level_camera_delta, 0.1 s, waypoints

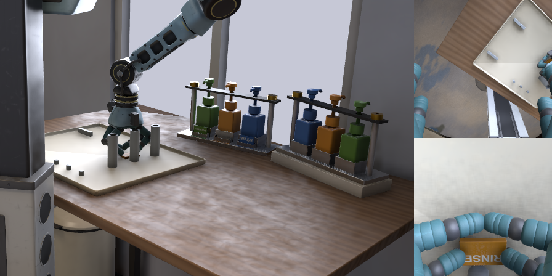R -186 476 1446, 0 100 0, 80 0 60, 0, tips 19 -6 108, 19 7 109, -19 24 109, -19 -24 109. L -473 26 1594, 0 100 0, 100 0 -9, 112, tips 19 66 131, 19 -66 131, -19 -66 131, -19 66 131. Base. Camera 478, 2 28 96, 100 -6 0

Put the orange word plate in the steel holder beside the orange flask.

R500498500499499500500t500501499i500499499m500499500r500501500 L500500500500500500500 B500500500
